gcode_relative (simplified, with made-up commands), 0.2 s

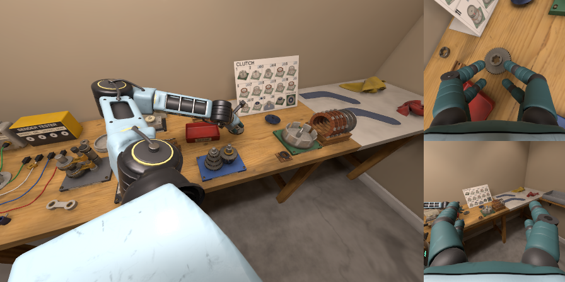R 335 -338 1349, 67 74 -7, 73 -68 -9, 112, tips 19 -66 131, 19 66 131, -19 66 131, -19 -66 131. L 454 473 970, 60 37 -71, 19 -93 -32, 29, tips 19 23 131, 19 -23 131, -19 -23 131, -19 22 131. Base. Head 59 46. Camera 93 69 1395, 36 60 -72, 86 -51 0

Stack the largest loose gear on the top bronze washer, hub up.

T2 G91 G1 X2.4 Y1.2 Z-0.9 A-0.2 B0.7 C0.0 S29.5
